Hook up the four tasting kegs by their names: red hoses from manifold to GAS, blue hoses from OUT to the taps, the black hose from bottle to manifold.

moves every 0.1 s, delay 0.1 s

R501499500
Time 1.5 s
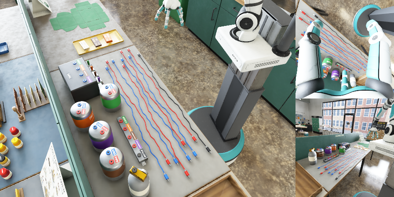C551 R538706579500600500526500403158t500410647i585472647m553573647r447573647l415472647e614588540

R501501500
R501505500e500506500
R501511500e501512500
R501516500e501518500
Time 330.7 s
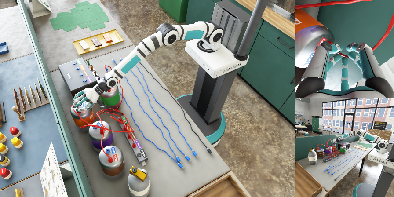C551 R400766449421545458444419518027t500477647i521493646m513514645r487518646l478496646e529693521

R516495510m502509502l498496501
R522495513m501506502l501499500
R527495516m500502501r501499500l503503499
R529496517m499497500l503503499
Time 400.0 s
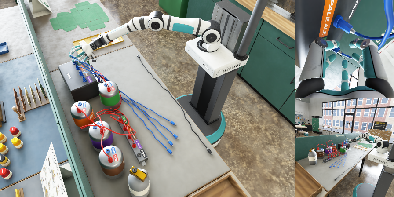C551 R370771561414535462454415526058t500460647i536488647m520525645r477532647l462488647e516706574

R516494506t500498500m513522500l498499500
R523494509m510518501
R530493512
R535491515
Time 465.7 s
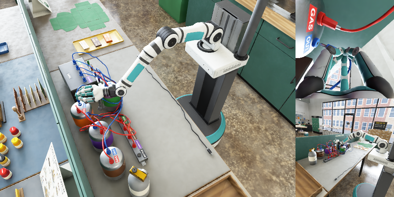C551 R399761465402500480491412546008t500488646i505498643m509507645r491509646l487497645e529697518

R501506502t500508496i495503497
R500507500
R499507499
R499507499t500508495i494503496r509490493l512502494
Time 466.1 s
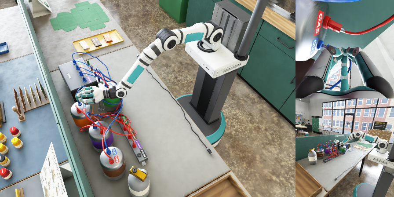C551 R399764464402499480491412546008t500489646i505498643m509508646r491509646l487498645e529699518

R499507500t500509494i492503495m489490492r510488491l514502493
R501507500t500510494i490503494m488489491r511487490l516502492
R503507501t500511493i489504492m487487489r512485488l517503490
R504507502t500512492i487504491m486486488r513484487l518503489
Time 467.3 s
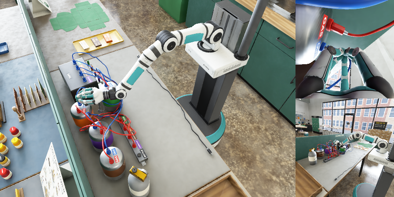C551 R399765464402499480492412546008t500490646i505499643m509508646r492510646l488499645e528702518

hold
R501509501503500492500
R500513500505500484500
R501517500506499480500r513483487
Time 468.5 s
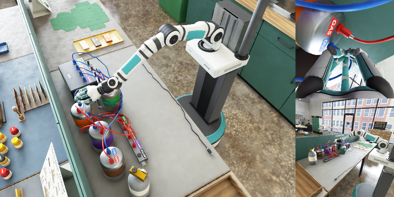C551 R398768463411541483455417534009t500493644i506502643m510512647r493514647l489505644e530694519

R500511503
R499509505i486501491m485482486r512480486
Rr512481487l517498491
Rl517498490
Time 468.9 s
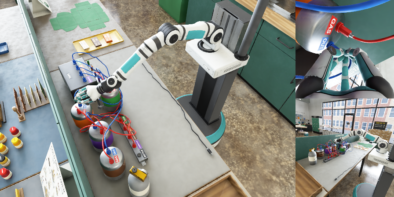C551 R399768462412544482453418533009t500491645i506501643m510510647r493512647l489503644e531692519

hold
hold
R499505506m486484487l516501490
R499499506t500505496i493500495m490489491r508487491l510499494
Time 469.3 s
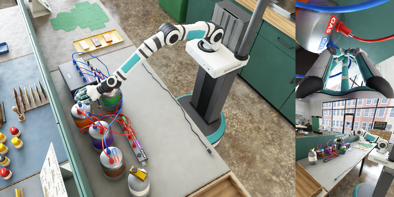C551 R399767462412544482452419534009t500491645i506501643m510510647r493512647l489502644e531692519

R499497507t500495500i506496501m497500497r500498497l498496499
R499497507t500488501i515493503m503508500r495506500l490493502
R501498507t500488501i517494504m504510500r495508500l490493502
R505499507t500489501i515495504m504511501r495509501l490492503
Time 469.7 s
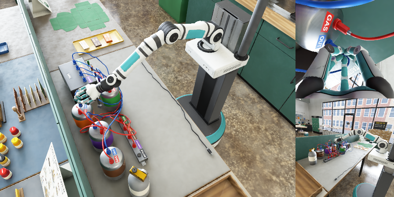C551 R399766462413545482451419534016t500484645i512496644m511512645r490512645l484498644e531690520

R511499507t500491502i507498502m502505501r496509502l495495502
R518498509t500493502i502500501r497508502l499498501
R525497509t500494502m500499500r497507502l501500500
R530495508t500501501
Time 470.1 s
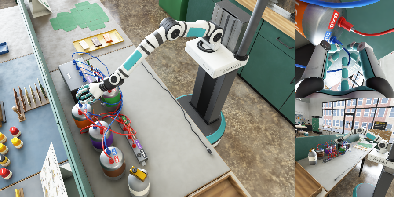C551 R404765465413545482451419534033t500474647i522493647m514520647r486520646l477492647e533684521

R533495507t500503500r500499501
R531495507t500504500r502497500
R519497505r502496499
hold
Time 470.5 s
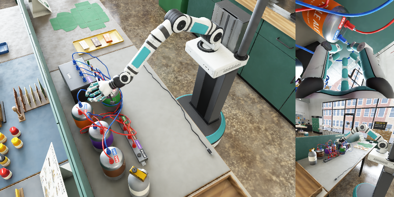C551 R417763467413545482452419533032t500477647i522493647m514518646r486520647l478492647e539673522

R500501501
hold
hold
R501498502
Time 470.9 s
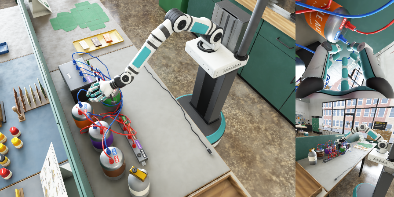C551 R418764467413545482451419533030t500477647i522493647m514518646r487519646l478492647e540672522

R505497503t500497500i503499500m502502501r498502501l497500500
R511495504t500493500i506498500m504505501r496505501l494499500
R522490505496500497500t500490500i509497500m506508500r494508500l491497500
R532484505490499494500t500489500i511496500m507510500r493509500l489496500
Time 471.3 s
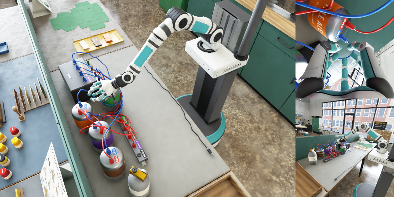C551 R421763468413546482451420534037t500473647i525492647m516521647r484521647l475492647e541670522

R543480504485499491500t500489500i512496500m507510500r493510500l488496500
R552478500482500487500t500489500i512496500m507510500r493510500l488496500
R557477496480500485500t500490500i510497500m506508500r494509500l490497500
R558478493481500484500
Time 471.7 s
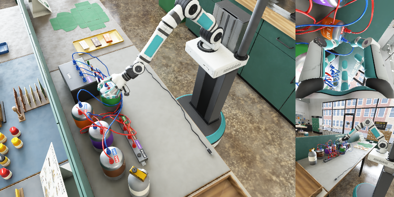C551 R442754467421553470440439551064t500460647i538488647m524532647r477532647l462488647e552655528

R557481490483500484500m502503500
R555484488485501484500
R553487487488501484500
R549490487491501485500
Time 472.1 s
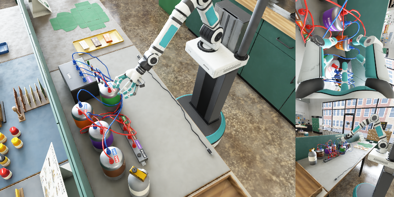C551 R467746462434561456429468563074t500455647i543486647m526536647r474537647l458486647e568642536

R547492487492502486500
R551493484493502485500
R556495482494502484500
R559498481495503484500
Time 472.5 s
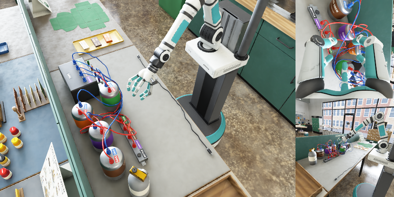C551 R489744455447569451427492568074t500455647i543486647m526536647r474537647l457486647e579637540

R559501480497503484500
R559505479499504484500
R559508478500505483500
R558511478501505483500
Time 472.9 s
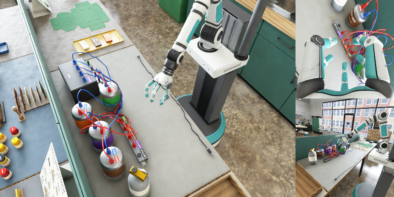C551 R515746446462578450432512572074t500455647i543486647m526536647r474537647l457486647e587634542

R557515479503504484500
R556519479504504485500
R555521479505505485500
R554525480507506486500
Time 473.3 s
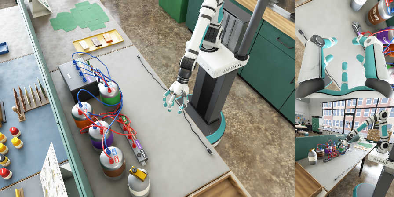C551 R540754437477587457441523578074t500455647i543486647m526536647r474537647l457486647e590635537

R552528480508507487500
R550531480509507488500
R548534481510508489500
R546537483511509491500
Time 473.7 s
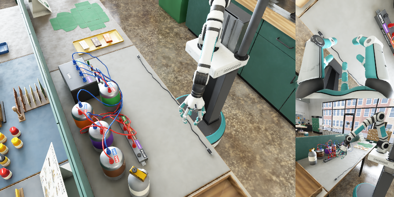C551 R564767428490595471455522587074t500455647i543486647m526536647r474537647l457486647e591641523

R543540483511510492500
R539543485511511494500
R535546487511511495500
R526542490510510496500
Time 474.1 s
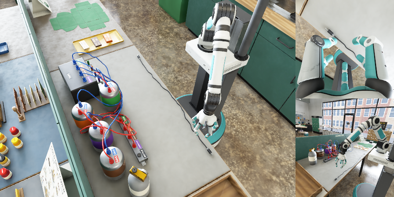C551 R582786421497599490472509595074t500455647i543486647m526536647r474537647l457486647e594653504

R517535494507509498500
R509524498504506499500
R504513500
R501505500
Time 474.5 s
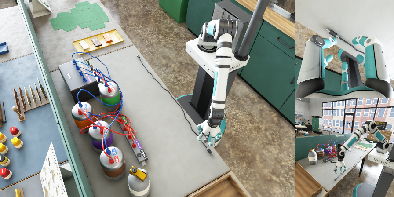C551 R589801418500600501483499599074t500455647i543486647m526536647r474537647l457486647e596666492

hold
hold
R499511496t500502500i499500500m499499500r501499500l501500500
R499523490500499500500t500505500i495501500m497496500r503496500l504501500
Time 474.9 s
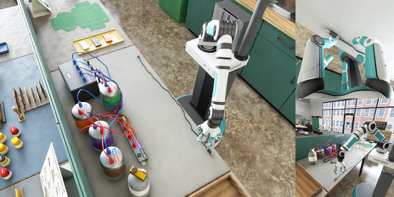C551 R589802418500600500483500598074t500455647i543486647m526536647r474537647l457486647e596667491

R499529488t500509500i492502500m495494500r505493500l508502500
R499528490t500511500i490503500m494492500r506491500l510503500
R499524495t500511500i489504500m493491500r507490500l511504500
R500518499t500511500i488504500m493490500r507490500l511504500
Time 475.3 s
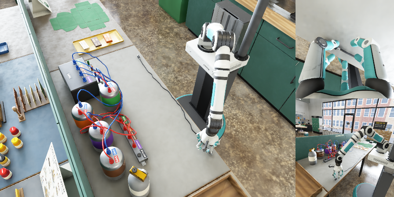C551 R588815413500600501482499598057t500465647i535489647m522530647r479530647l465488647e595678484

R500511501t500511500i488504500m493490500r507490500l512504500
R500506501t500512500i488504500m493490500r507490500l512504500
R500504502t500512499i488504499m493490499r507490499l512504499
Rt500513499i488504499m492490499r507490499l513504499
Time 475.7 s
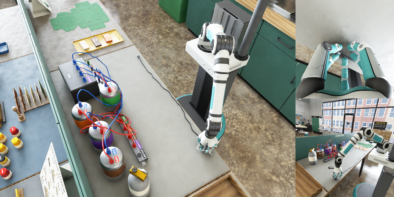C551 R588819412500600500482500598031t500476648i522493647m514519647r486519647l477493648e595682482

Rt500507497i493502497m496495497r504494497l508501497
Rt500516492i484505491m490486491r511485490l520503490
Rt500525485i475508482m484478481r517476480l530506480
Rt500527485i476508482m482477480r518474479l532506478
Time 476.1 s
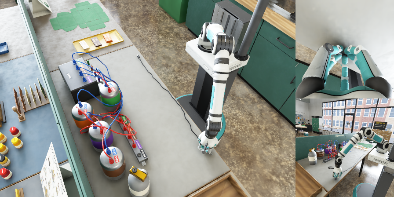C551 R588819412500600499482501598017t500481647i508497642m509511645r491514646l482498646e595682482

Rt500519489i483506487m483481483r516479482l526505482
Rt500518489m484483484
hold
hold
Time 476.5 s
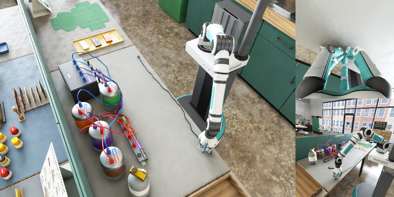C551 R588820412500600500482500598008t500488645i504497641m508507644r492510645l488499644e595682482

hold
hold
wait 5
R500500503
R499496502
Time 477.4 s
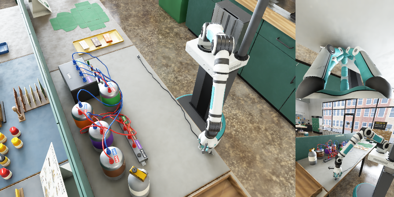C551 R588820412500600500482500598008t500488645i504497641m508507644r491510645l488499644e595682482

R497489501
R493479499t500516490i486506490m486485486r515482485l522503485
R489472499498498500500t500510495i494503496m491492493r510488492l514501492
R485469499493492502500t500508496i496503498m492494495r508490494l512500494
